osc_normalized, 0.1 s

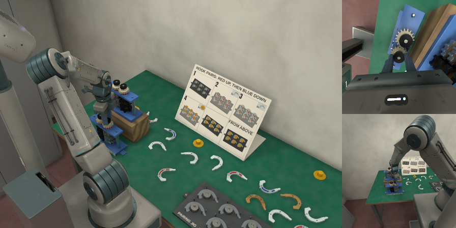R 341 369 980, 0 0 -100, 90 43 0, 28. Base. Camera -274 -589 1971, 55 51 -66, 68 -74 -1

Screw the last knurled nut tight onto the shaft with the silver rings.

[0.002, 0.000, 0.000, 0.000, 0.000, 0.000, 0.58, 0.000, 0.000, 0.000]
